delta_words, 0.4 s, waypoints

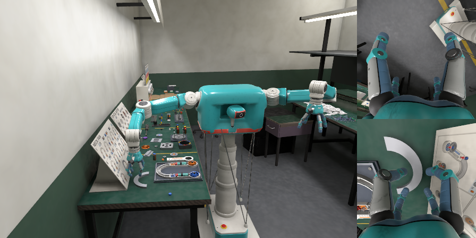R -247 662 1175, 0 100 -1, -73 1 68, 53, tips 0 -33 123, 34 0 123, 0 33 123, -33 0 123. L 722 444 1252, 0 100 0, -100 0 -5, 126, tips 0 73 123, 73 0 123, 0 -73 123, -73 0 123. Base. Camera 1516, -1 30 96, 100 2 0

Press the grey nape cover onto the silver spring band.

R right 1 down 25 near 1 tipaway 0 close 1t500500500i500500500m500500500r500500500 L right 0t500500500 B500500500
